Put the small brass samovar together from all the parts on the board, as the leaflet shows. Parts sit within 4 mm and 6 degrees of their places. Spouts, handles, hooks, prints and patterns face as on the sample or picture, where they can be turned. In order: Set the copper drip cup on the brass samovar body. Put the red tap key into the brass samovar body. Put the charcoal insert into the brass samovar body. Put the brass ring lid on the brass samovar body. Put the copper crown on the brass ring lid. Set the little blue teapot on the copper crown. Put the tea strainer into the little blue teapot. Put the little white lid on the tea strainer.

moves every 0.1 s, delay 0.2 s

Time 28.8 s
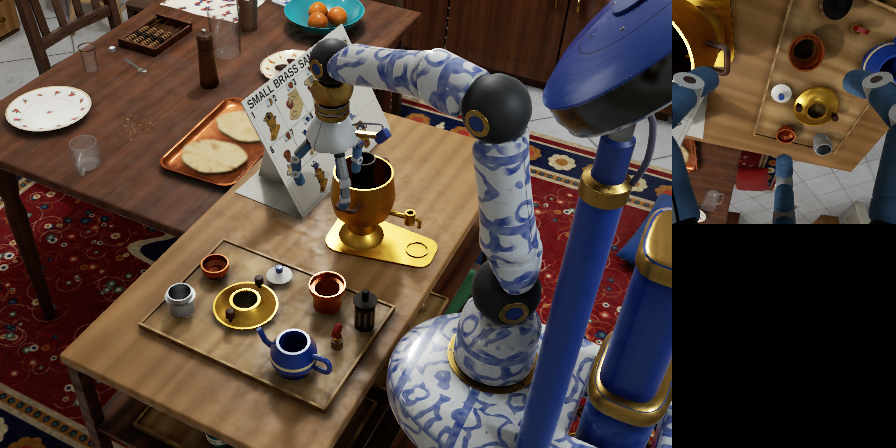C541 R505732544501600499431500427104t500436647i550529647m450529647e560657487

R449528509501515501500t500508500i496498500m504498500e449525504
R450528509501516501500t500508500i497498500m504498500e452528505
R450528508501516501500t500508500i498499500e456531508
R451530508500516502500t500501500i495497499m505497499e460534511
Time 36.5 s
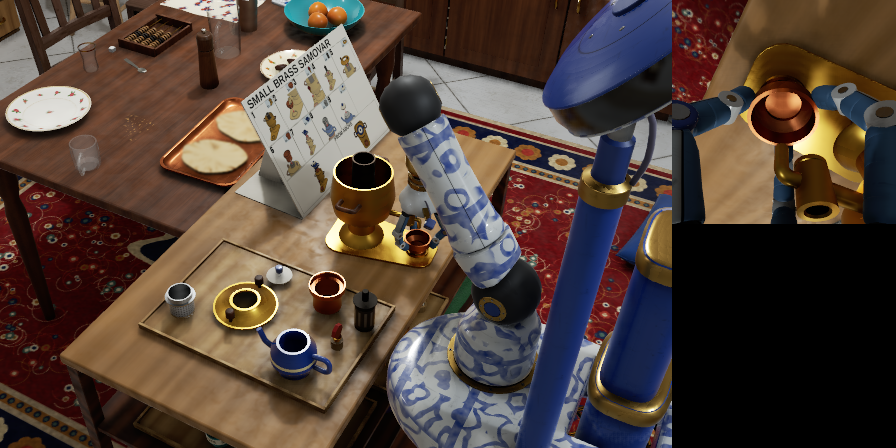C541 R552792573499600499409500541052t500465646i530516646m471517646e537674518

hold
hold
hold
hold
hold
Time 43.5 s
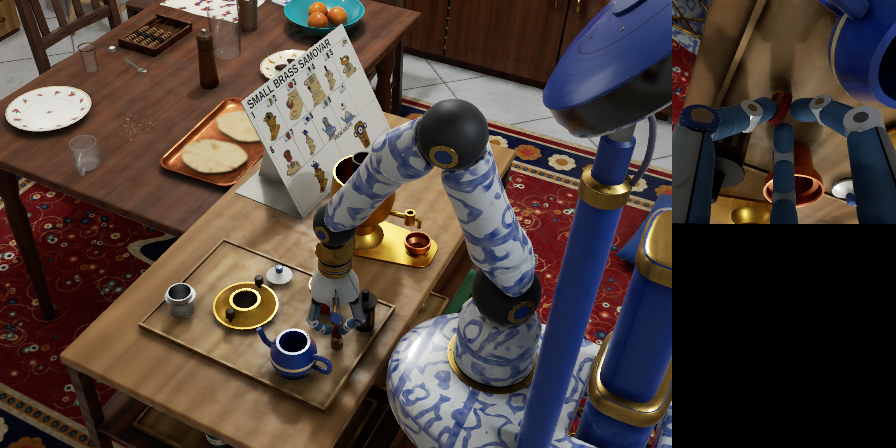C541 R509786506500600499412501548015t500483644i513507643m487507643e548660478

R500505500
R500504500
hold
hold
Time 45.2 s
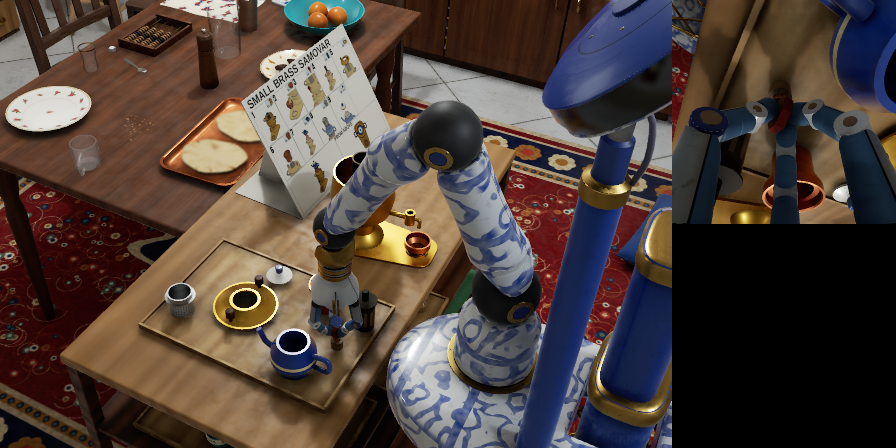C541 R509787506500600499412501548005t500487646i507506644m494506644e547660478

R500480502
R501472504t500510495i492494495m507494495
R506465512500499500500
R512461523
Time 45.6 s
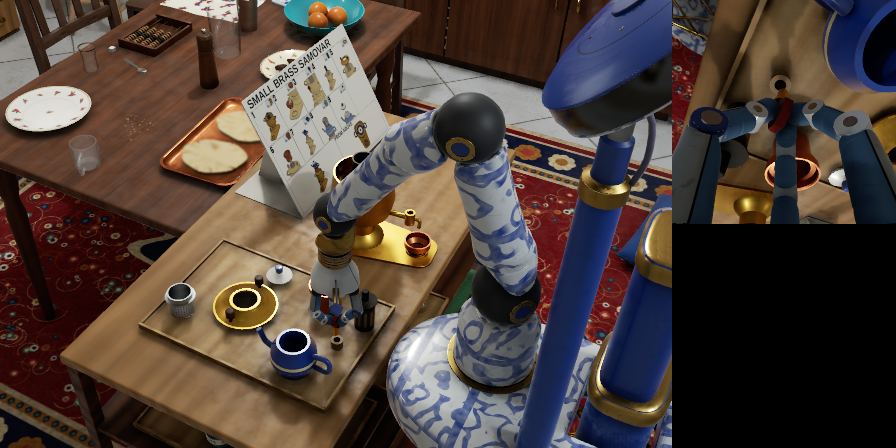C541 R509777506500600499412500548005t500487646i507506644m494506644e557657480

R518463533500499500500
R522470541
R524479546501499499500
R526486548501498499500
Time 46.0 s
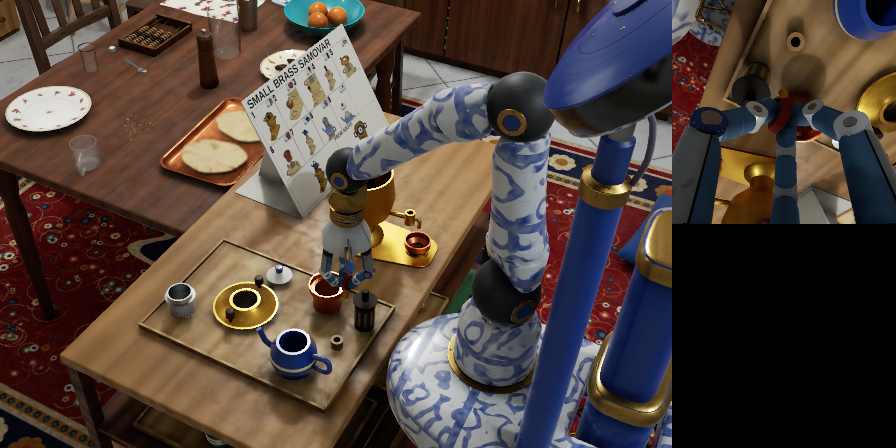C541 R515763516499600499411500546004t500487646i506506644m494506644e572655487

R527490550
R527492551500498499500
R526494551
R526495550501498499500e465501495
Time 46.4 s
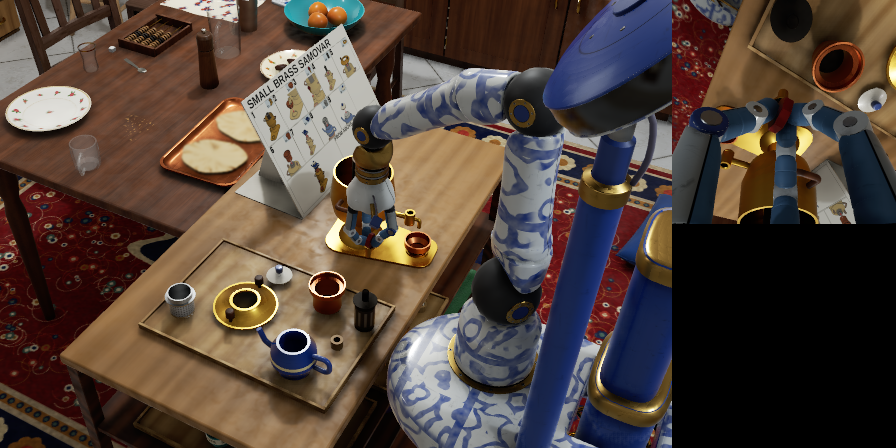C541 R527756539499600499410500544004t500487646i506506644m494506644e577655490

R527497551
R527499552501498500500
R526505551
R525511547501498500500
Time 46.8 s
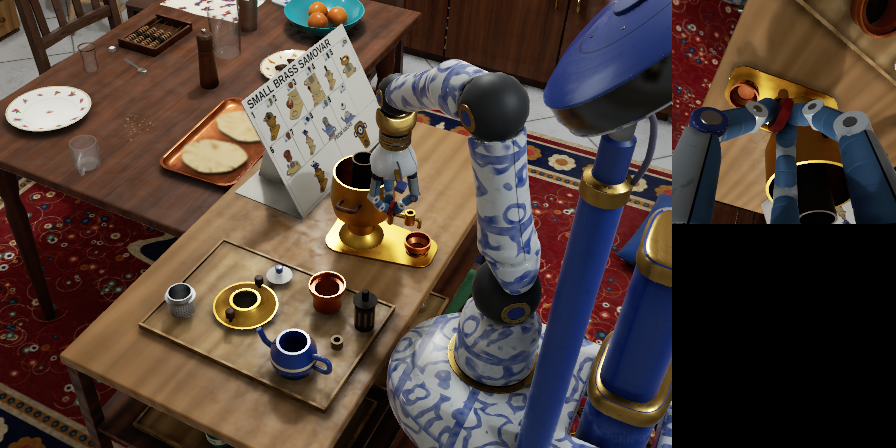C541 R538754560499600498409500542004t500487646i506506644m494506644e557658490

R519516536
R511519521
R505515509
R502508503e495503501
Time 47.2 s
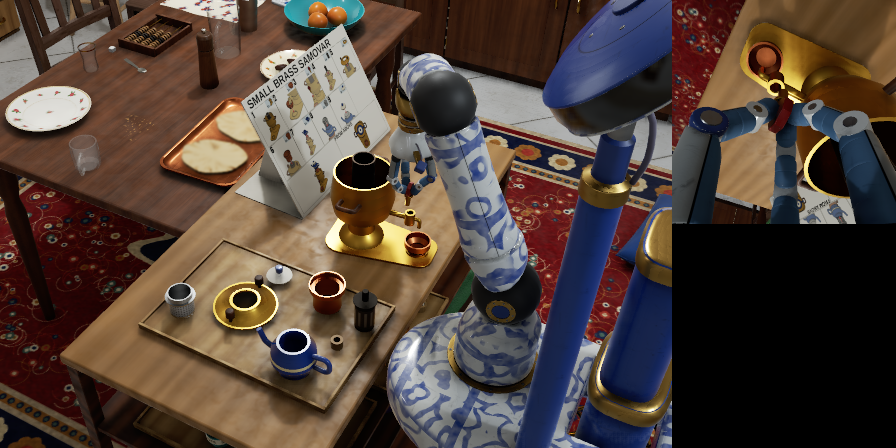C541 R546759575499600499409499541004t500487646i506506644m494506644e546664503

Re497501498
hold
hold
hold
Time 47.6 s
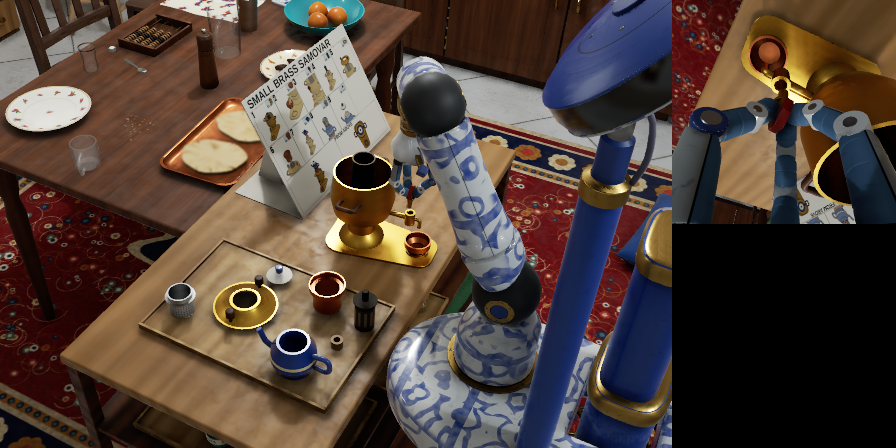C541 R547761576499600499409499541004t500487646i506506644m494506644e544665504

R500502500500500499500
R500504500498501496500
R499506500496502494500
R499507500497502495500
R500507500
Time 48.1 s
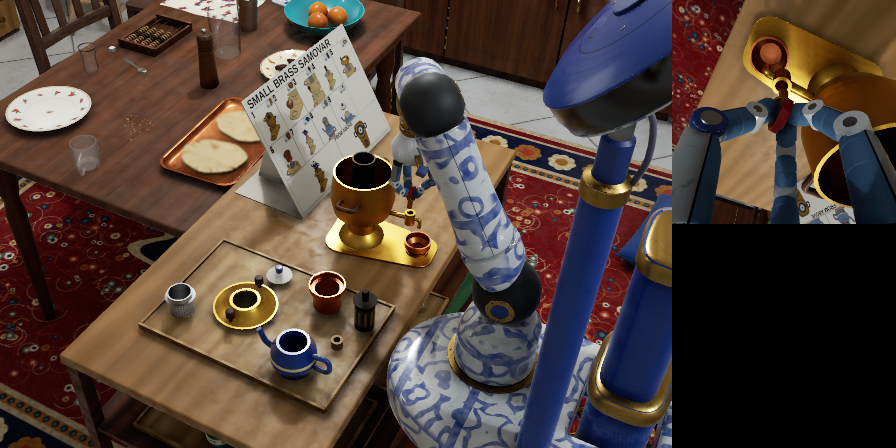C541 R547761576501600498409502541004t500487646i506506644m494506644e543665504

R500506500500500500500
R500507500
R500507500
R500507500
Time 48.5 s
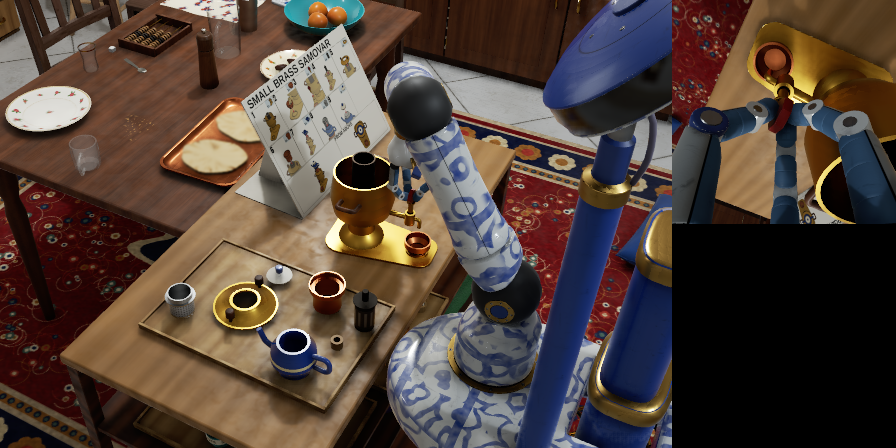C541 R546764576505600496410507543004t500487646i506506644m494506644e539668506

R500506500
R500507500
R500507500
R500507501
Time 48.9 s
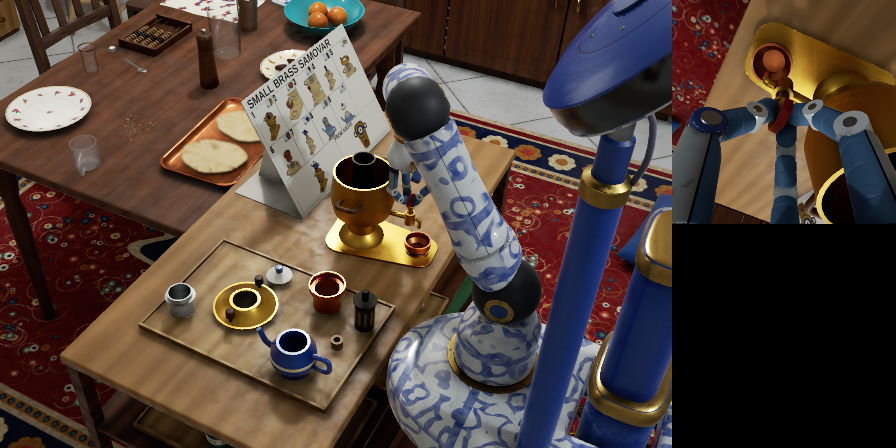C541 R546766576505600496410507543004t500487646i506506644m494506644e539668507

R500506501
R500506500
R500507500
R500507500
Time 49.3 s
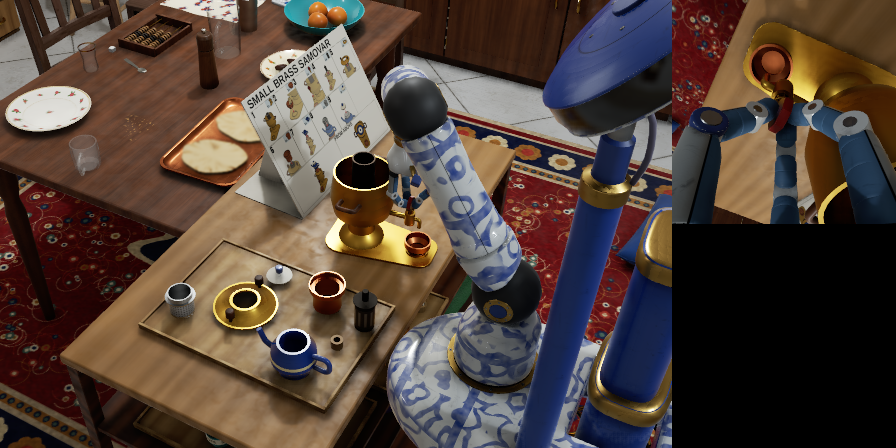C541 R546769576505600496410507543004t500487646i506506644m494506644e538669508

hold
hold
Rt500507497i495495497m505495497
R501502500500501500500t500502499i498498499m502498499
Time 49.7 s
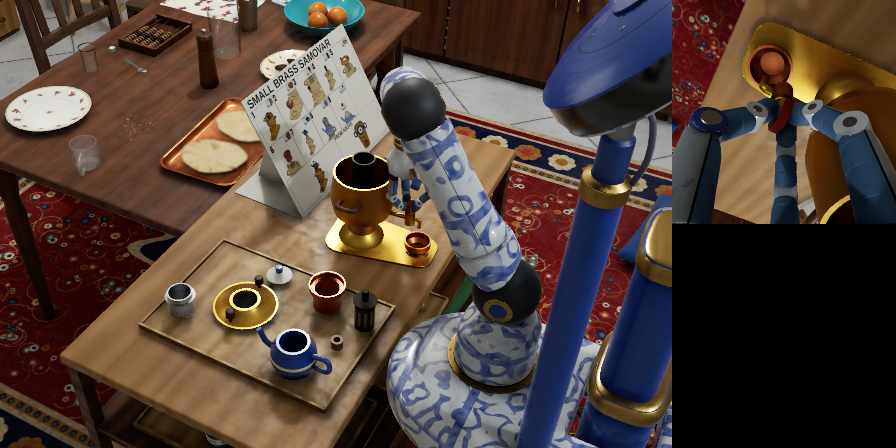C541 R546770576505600496410507543004t500487646i506506644m494506644e537670508

Rt500499500i501500500m499500500
Rt500499500i501501500m499501500
Rt500499500i502501500m498501500
R500501500t500498500i502501500m498501500
R499495500t500494499i507503500m493503500
R500488500500499500500t500493500i509504502m491504502
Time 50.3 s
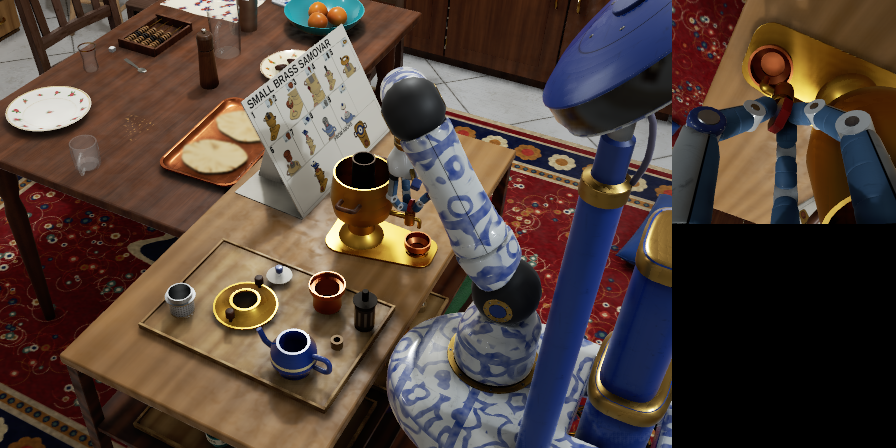C541 R547771576505600496410507543009t500484646i508507644m492507644e537670508

R502481499i509503502m491503502
R505478498500500500500i506502502m494502502
R511482495500501500500m496501501
R517488493500502500500i502501501
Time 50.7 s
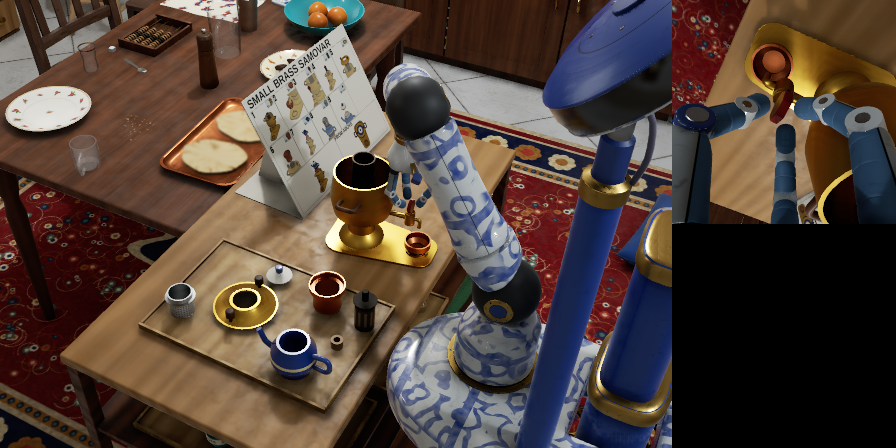C541 R547766576505600496410507543024t500478646i516510645m484511645e539668506

R516494490
R510498486500502500500e513491485
R499500476501502500500i501500500e517489476
R490502465501503501500e526485469
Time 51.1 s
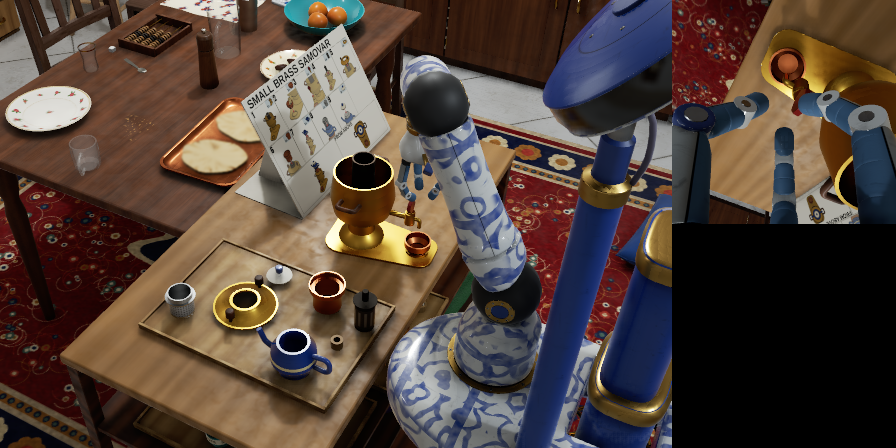C541 R553759572505600496411506544029t500477646i519512647m481511646e547663501

R482503458501504501500
R477505456500505501500e555484477
R477506460500504501500e572488496
R481506468499503501500e570495512
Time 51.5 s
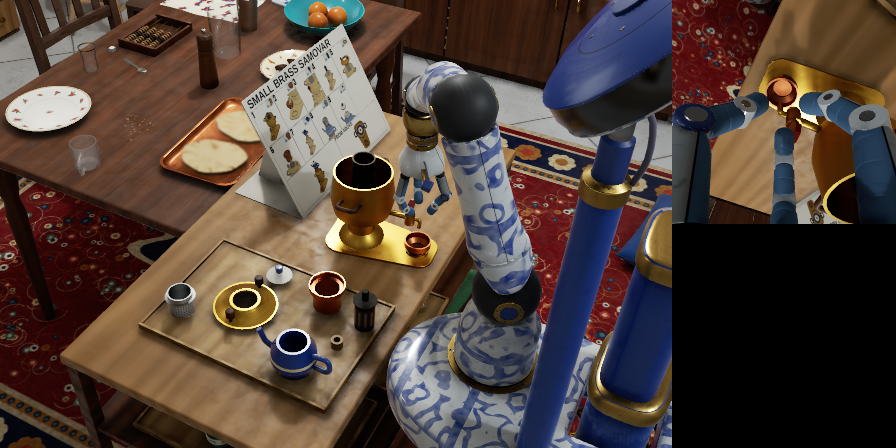C541 R548760557504600498413504549030t500477646i520512647m481511646e561657489

R484505479499503501500
R487504486
R486504482500502501500
R482505475500503501500
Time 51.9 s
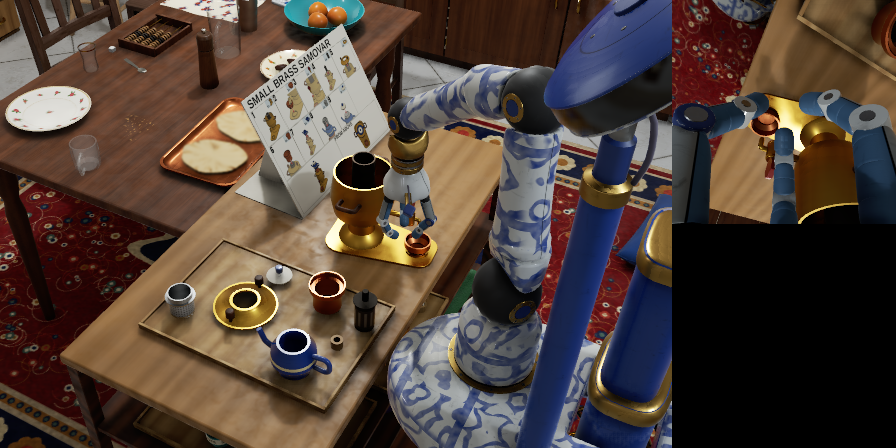C541 R541761545503600497415504552030t500477646i520512647m481511646e579655492

R477507466500504501500
R472509460500504501500
R472511460500504502500
R474514463500504502500
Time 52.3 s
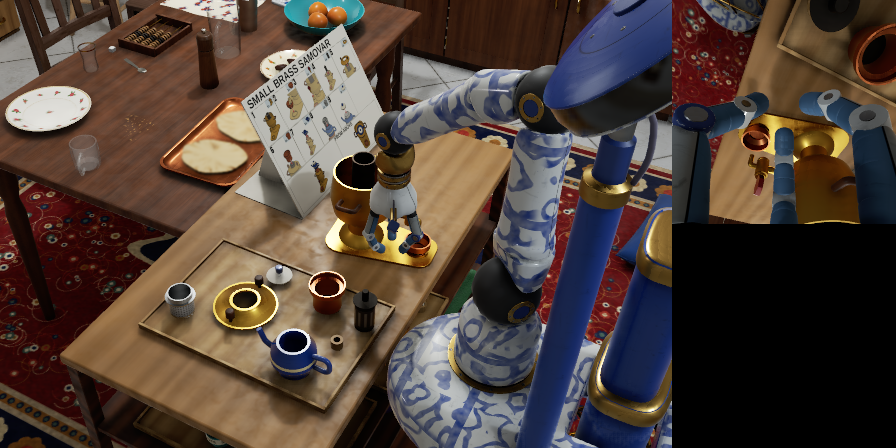C541 R533763532502600498418503557030t500477646i520512647m481511646e583655492

R482515473
R489514484
R495509494
R498504498
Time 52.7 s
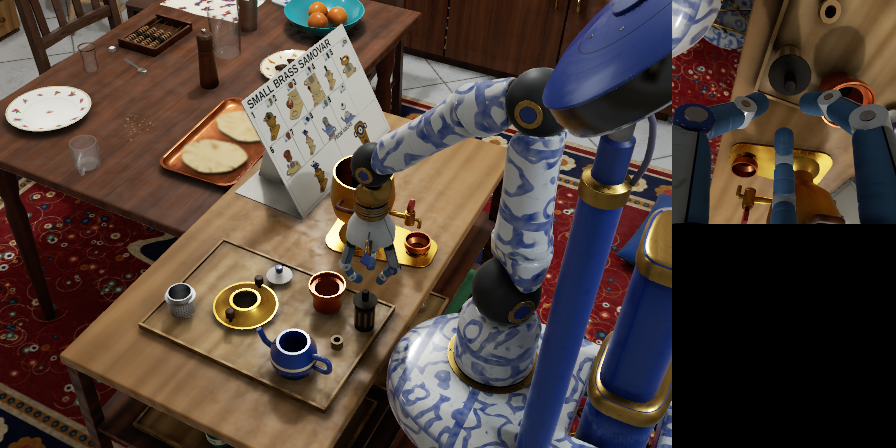C541 R524767520501600499420501560030t500477646i520512647m481511646e579655490

hold
hold
R499508501t500502500i499499500m501499500
R499513501t500503499i496497498m504498498
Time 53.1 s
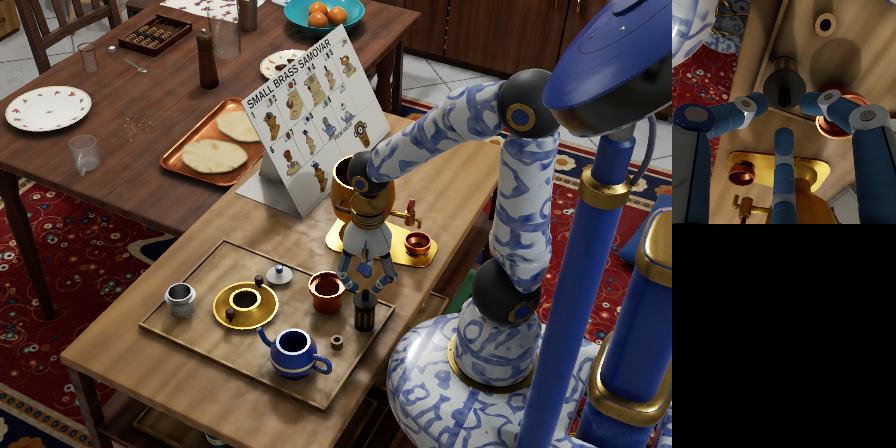C541 R523769518500600499420501560030t500477646i520512647m481511646e576655489

R499516500t500501500i499499500m501499500
R500517500t500503499i495498498m504498498
R500515501t500499501i501501501m499501501
R500511501
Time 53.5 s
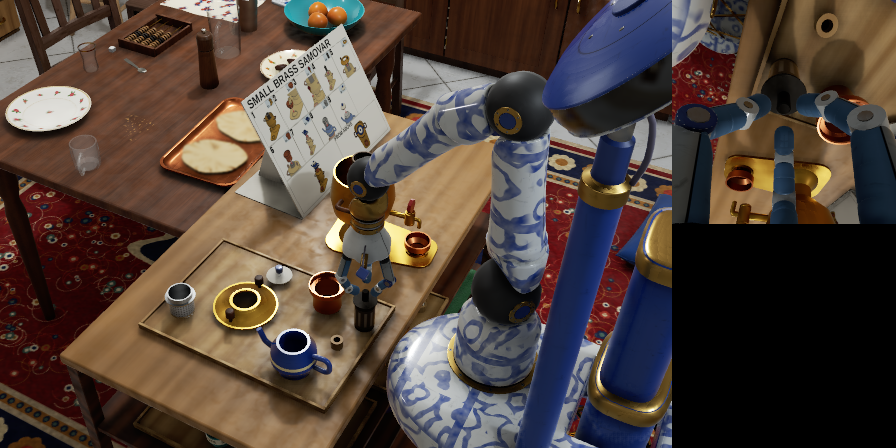C541 R523773518501600499420501560025t500479646i518510646m483510645e571655487

R500507501
hold
hold
hold
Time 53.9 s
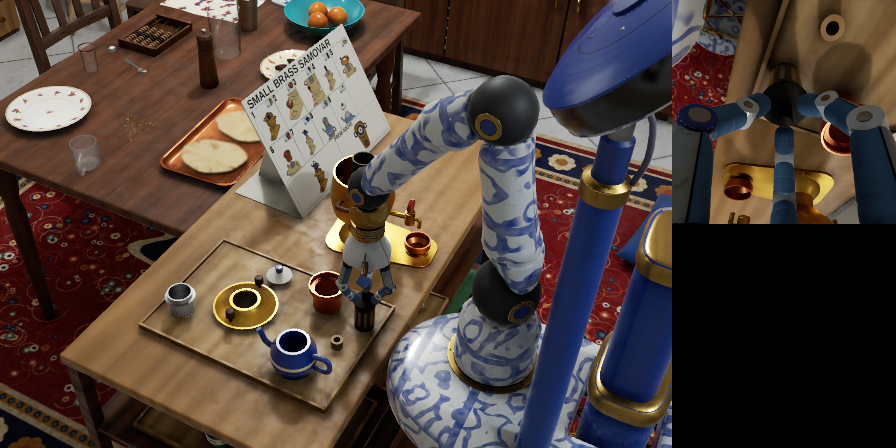C541 R523777518500600499420501560026t500478647i518511646m482511646e565656485

Rt500506500i496497500m504498500
hold
Rt500506500i495497500m504497500
Rt500506500i495498500m504497500
Rt500506500i495498500m504497500
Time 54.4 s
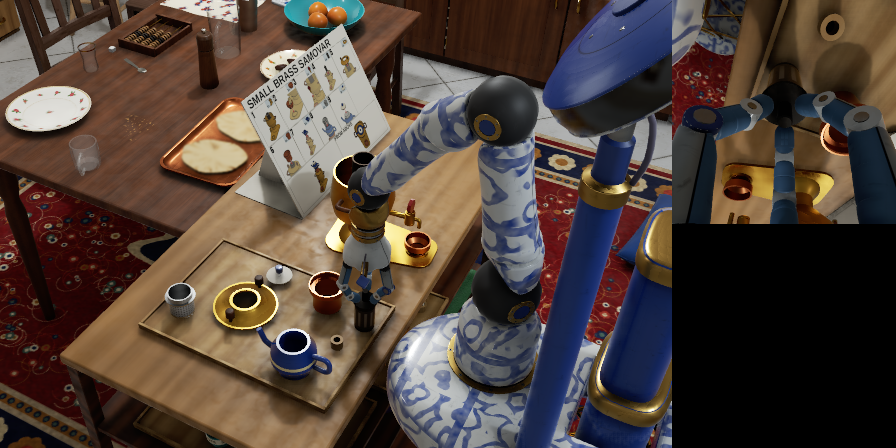C541 R523777518500600499420501560019t500484647i515509647m485509646e565656485

Rt500506500i495497500m504497500
Rt500501499i499499499m504497500
Rt500504498i496497497m504498498
Rt500508495i491494494m508495494
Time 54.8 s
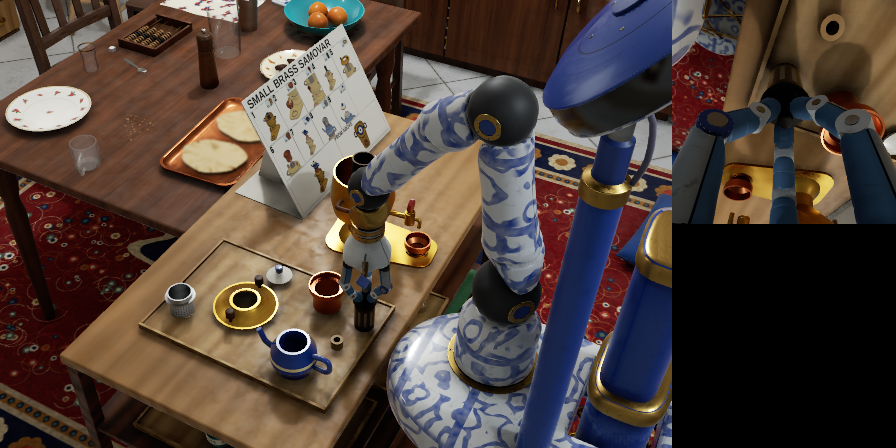C541 R523777518500600499420501560010t500488648i512507648m488507647e565656485

Rt500510495i489493494m509495494
R499498500t500509496
R499491501
R499479503
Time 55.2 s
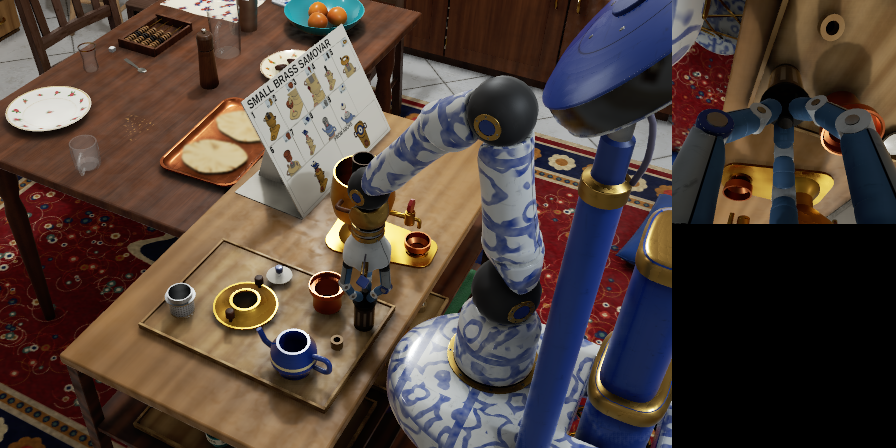C541 R523777518500600499420501560008t500489646i511507646m489506646e565656485

R500466507
R500458514t500509495i489493493m510494494e548502518
R500455523500499500500t500510495i487492493m511494494e538503515
R499455530t500511494i486491492m513493493
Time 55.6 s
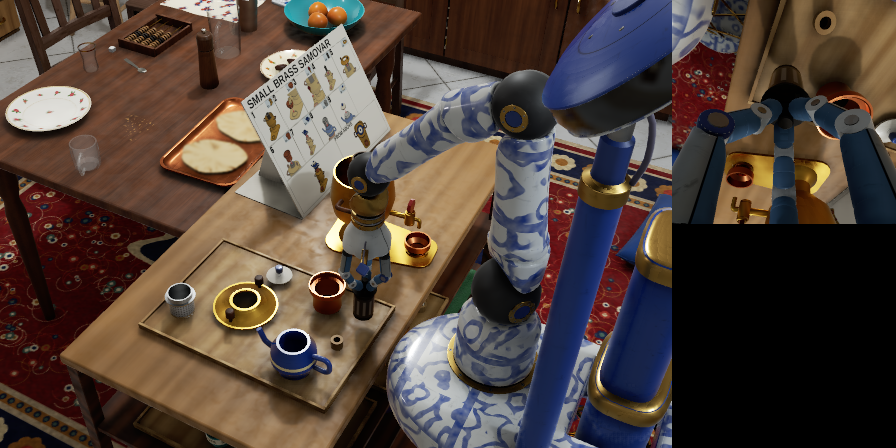C541 R523766520500600499420501560008t500489647i511507647m489506646e582655491

R500458536
R500462540500499499500
R499466544
R499469546501499500500
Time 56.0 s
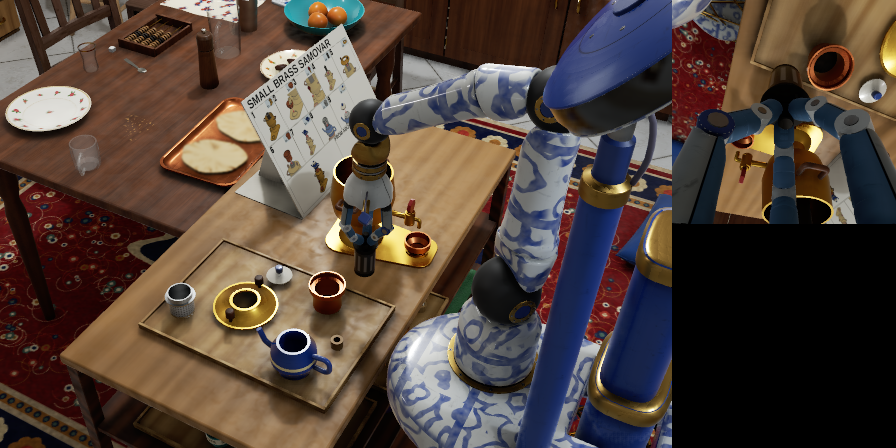C541 R523747533500600498419501559008t500490646i511507646m489506646e585656493

R500470548501499500500
R500470548
R498471548501498499500
R499474549
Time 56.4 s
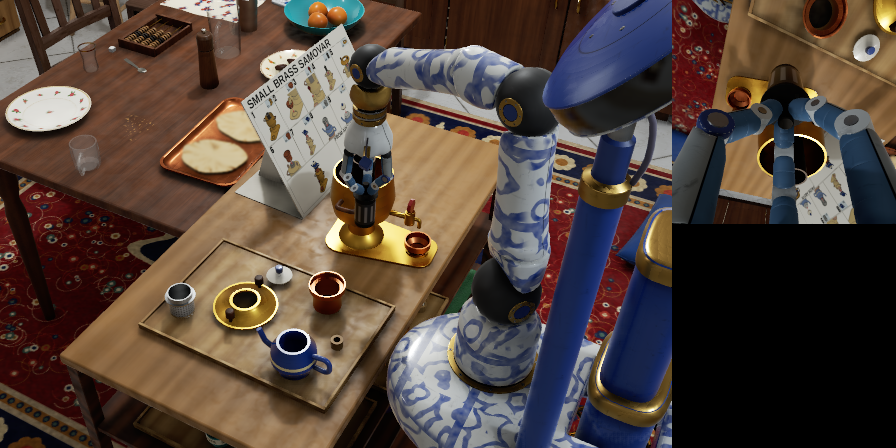C541 R523734550499600498419501558008t500490646i511507647m489506646e572655489

R500477551
R500482549500499500500
R500490545e474522540
R500500535e483518532
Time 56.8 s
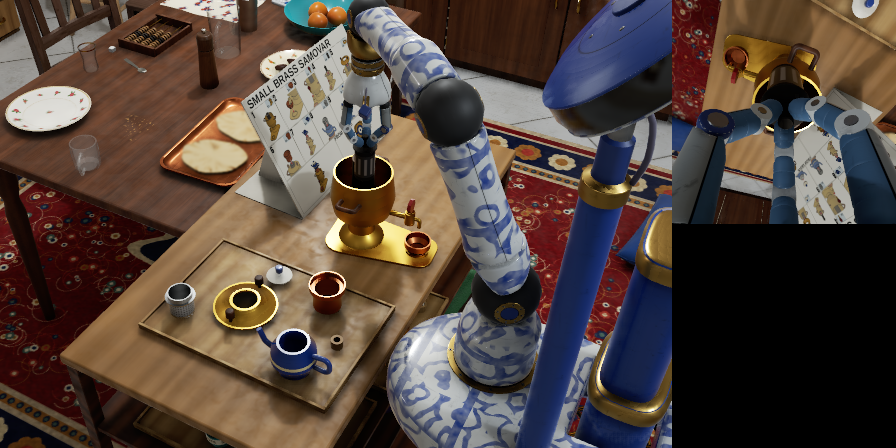C541 R523721573500600498418501557008t500490646i511507647m489506646e543664499

R500510521501499501500e492510518
R501511509
R501506503
hold
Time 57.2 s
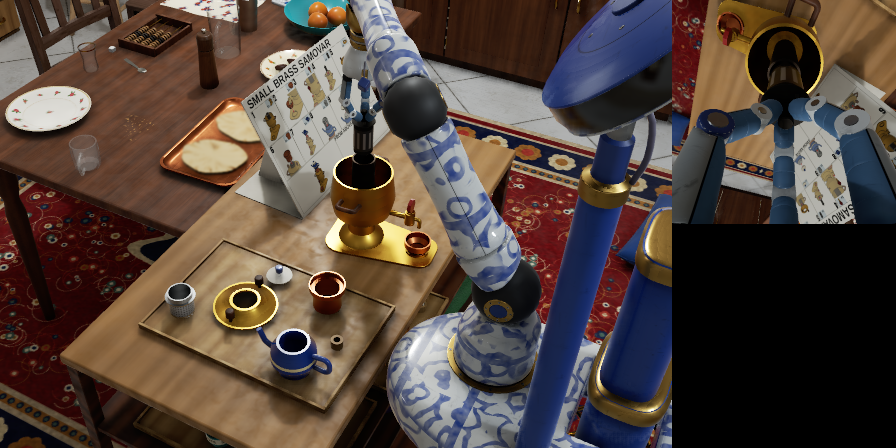C541 R523721586499600498417501555008t500490646i511507647m489506646e537670508

hold
R500501499
R501502499
R502504499498500500500
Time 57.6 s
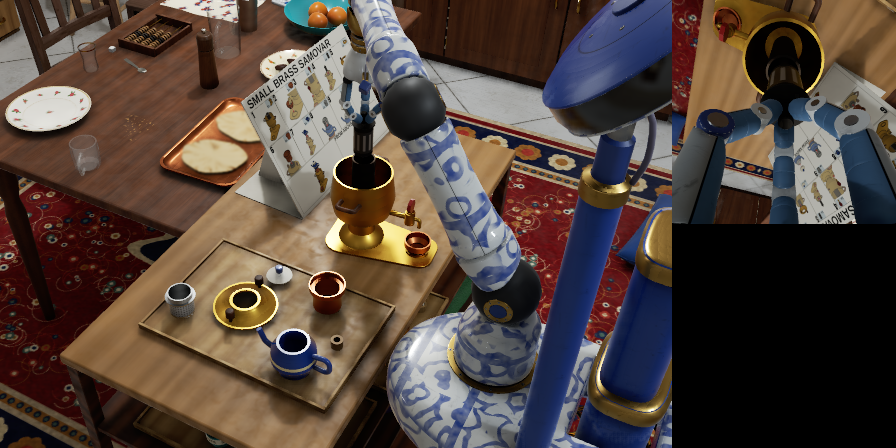C541 R523722587499600499417500555008t500490646i511507647m489506646e537670508

R502506499497500500500
R501507500
R500507499
R500506499
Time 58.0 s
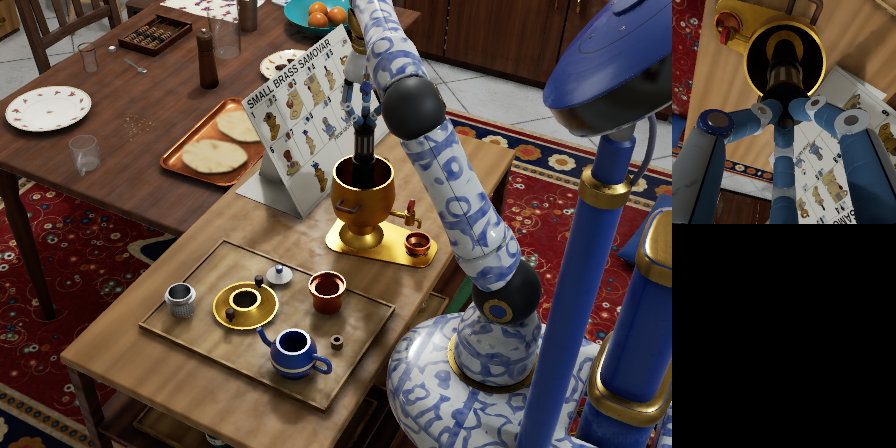C541 R523724586499600496417501555008t500490646i511507647m489506646e537670509

R500506500
R500507500
R500507499
R500507499
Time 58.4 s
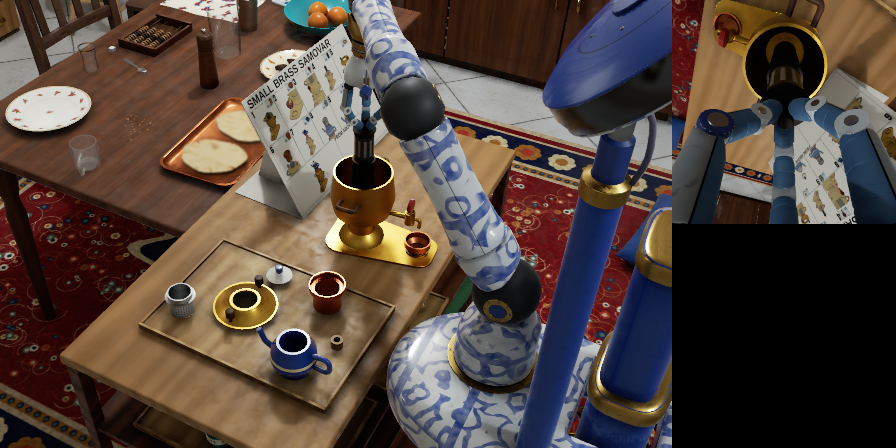C541 R523726586499600496417501555008t500490646i511507647m489506646e537670509

R500505500
R500503500
hold
hold
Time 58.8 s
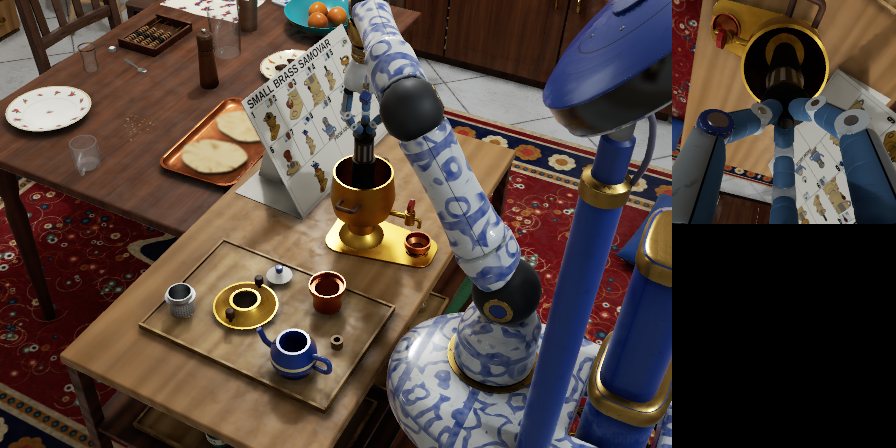C541 R523728586499600496417501555008t500490646i511507647m489506646e537670509

hold
hold
R501501500
R501501499
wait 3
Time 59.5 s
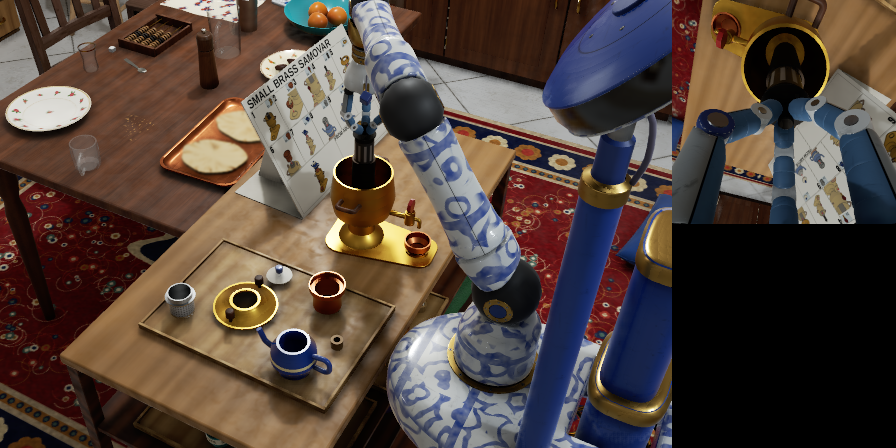C541 R523728586499600496417501555008t500490646i511507647m489506646e537670508

R501508500
R501516500
R500522500t500510495m514493492
R500524500
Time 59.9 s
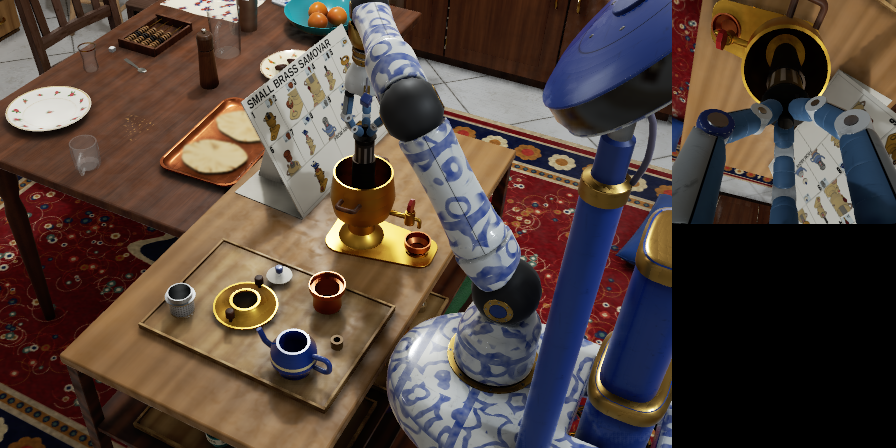C541 R524730586499600496417502555008t500490646i511507647m489506646e537670508

R500523500
R500521500
R500516500
R500511500e496503501
